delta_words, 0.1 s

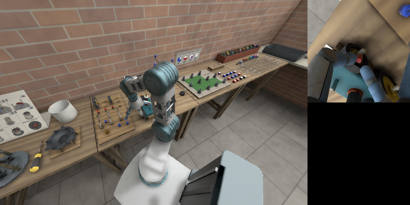R -104 620 488, 17 98 9, -45 -1 89, 17, tips 0 -18 157, 115 0 145, 0 18 157, -115 0 145. Base. Head -54 46. Camera 1558, 0 72 69, 100 0 0

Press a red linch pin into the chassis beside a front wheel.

R right 0 tipaway 0 close 7t500504500i508500493m500497501r492500493 B500500500
